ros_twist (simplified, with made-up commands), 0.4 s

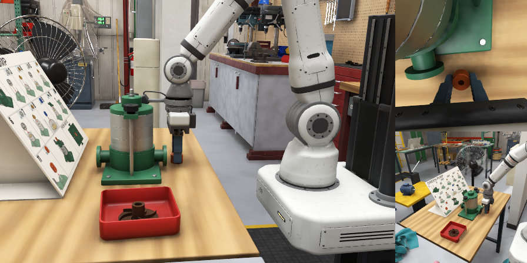R 420 -41 17, 0 0 -100, 0 -100 0, 31. Camera 516 869 319, -16 -96 -25, -99 15 3

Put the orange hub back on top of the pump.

twist: {linear: {x: 0.001, y: -0.001, z: 0.129}, angular: {x: 0.00, y: 0.00, z: 0.00}}
gripper: {position: 0.000}
